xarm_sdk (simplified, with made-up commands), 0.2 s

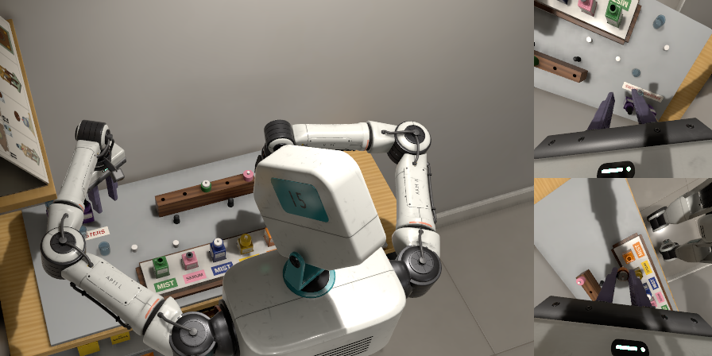R 424 -73 185, 1 0 -100, -82 58 -1, 27. L 568 311 159, 0 0 -100, -50 87 0, 41. Base. Camera -544 404 1728, 54 -26 -80, -35 -94 7
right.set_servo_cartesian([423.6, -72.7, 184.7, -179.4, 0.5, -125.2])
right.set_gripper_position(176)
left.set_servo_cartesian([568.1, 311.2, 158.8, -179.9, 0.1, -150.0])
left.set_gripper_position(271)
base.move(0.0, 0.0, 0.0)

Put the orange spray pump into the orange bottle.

right.set_servo_cartesian([402.5, -78.7, 175.7, -180.2, 0.0, -120.8])
right.set_gripper_position(109)
left.set_servo_cartesian([568.2, 311.2, 158.9, -179.9, 0.1, -150.0])
base.move(0.1, 0.2, 0.0)
